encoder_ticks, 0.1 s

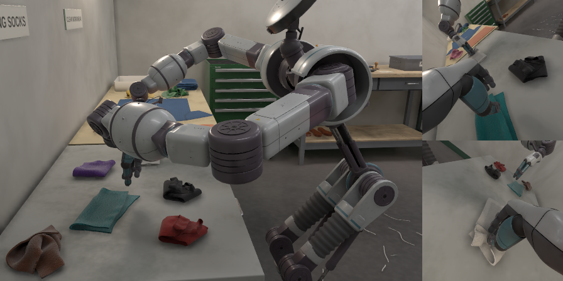R joints -36 119 39 93 145 -53 -92, 669 -382 831, 0 0 -100, 0 100 0, 8, tips 22 44 153, 30 73 154, 6 73 154. L joints 107 46 -80 96 112 -70 -59, 694 109 892, -1 0 -100, 24 97 0, 45, tips 21 -26 153, 30 -90 155, 6 -91 155. Torso joints 393. Base. Camera 586 1332 1394, -12 -95 -30, -99 12 1
1637,3402,2493,3101,3702,1449,1001,8,22,44,153,30,73,154,6,73,154,3260,2568,1136,3143,3320,1247,1372,45,21,-26,153,30,-90,155,6,-91,155,393,0,0,2048

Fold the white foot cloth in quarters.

1637,3401,2493,3100,3701,1447,1000,18,21,38,154,30,77,154,6,77,154,3260,2568,1136,3143,3320,1247,1372,44,21,-26,153,30,-90,155,5,-91,155,393,0,0,2048
